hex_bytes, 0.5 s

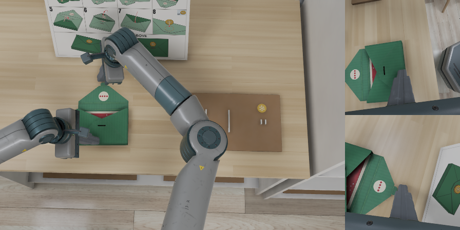R -216 1318 499, -34 94 0, -16 -5 99, 0. L -227 1299 292, 34 94 7, 3 7 -100, 0. Base. Camera 1335, 0 96 27, 100 0 0

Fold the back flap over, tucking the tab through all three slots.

8067BD7D88167F1954FF1800800800800800800FFF800800800
